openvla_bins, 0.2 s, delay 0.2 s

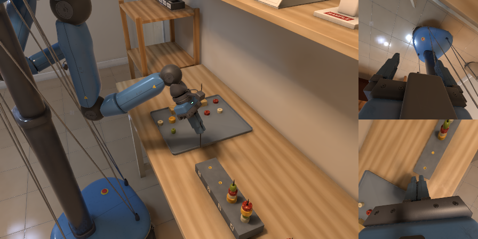R 76 36 994, 46 83 31, -52 54 -66, 7. L -479 -184 1419, 4 80 60, 60 46 -65, 94. Base. Camera 816, -4 -80 -60

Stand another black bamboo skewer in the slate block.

137 151 116 128 138 135 1 128 128 128 128 128 128 255 128 128 128
